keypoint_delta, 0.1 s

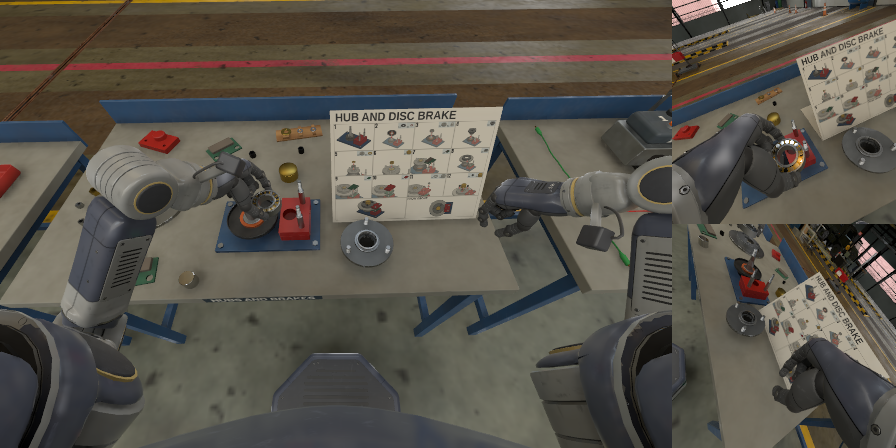R 309 445 279, 0 100 0, -71 0 71, 6, tips 15 32 124, 15 63 125, 6 43 74, -10 40 66, -21 40 59. L -143 421 321, 38 93 0, -1 0 -100, 31, tips 18 -16 124, 16 -81 125, 6 -45 63, -10 -43 56, -22 -42 51. Base. Head 0 57. Camera 654, 0 84 54, 100 0 0

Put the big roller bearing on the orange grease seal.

R498500501505500496498500502t500500500i500500500m500500500r500500499l499500499 L498500501501500514501500484t503457484i505547483m500500500r500500500l500500500 B494486523
